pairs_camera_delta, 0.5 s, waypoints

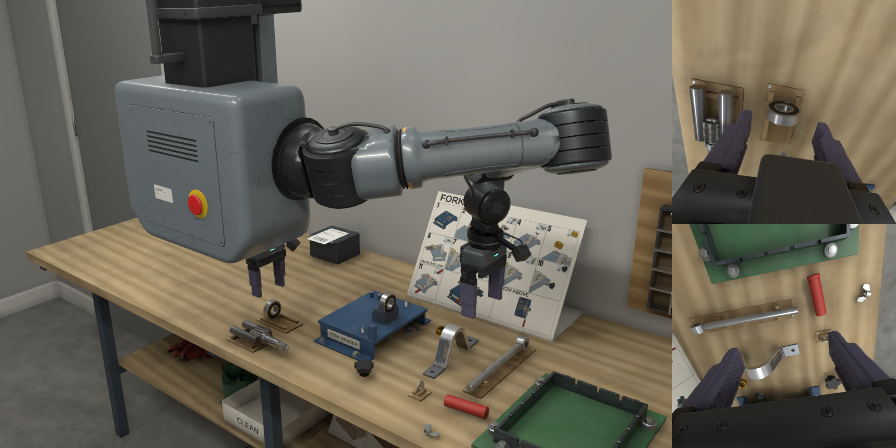R 293 155 1357, 3 94 34, -66 27 -70, 94. L -173 160 1734, 4 94 34, 66 -28 70, 70. Base. Camera 818, -3 -94 -34

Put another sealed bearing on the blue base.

R: position x=+0 y=+0 z=+0 | L: position x=+4 y=+58 z=+21 rotation rx=+0.1 ry=+0.4 rz=+0.5 | base forward=+0 left=+0 turn_left=+0.0
